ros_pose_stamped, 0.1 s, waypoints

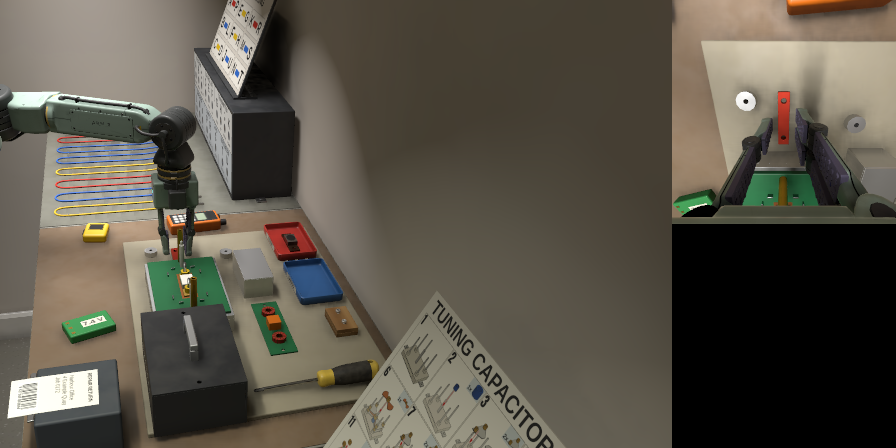R 610 194 49, 0 0 -100, 100 0 0, 29. Base. Camera 473 -1078 750, 31 84 -45, 95 -31 7
pose: {position: {x: 0.6097, y: 0.1944, z: 0.0487}, orientation: {x: -0.707, y: -0.708, z: 0.001, w: 0.001}}
gripper: {position: 0.0289}
base: {forward: 0.0000, left: 0.0000, turn_left: 0.000}

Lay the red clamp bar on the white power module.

pose: {position: {x: 0.6088, y: 0.1940, z: 0.0304}, orientation: {x: -0.705, y: -0.709, z: 0.000, w: 0.001}}
base: {forward: 0.0002, left: 0.0000, turn_left: 0.000}
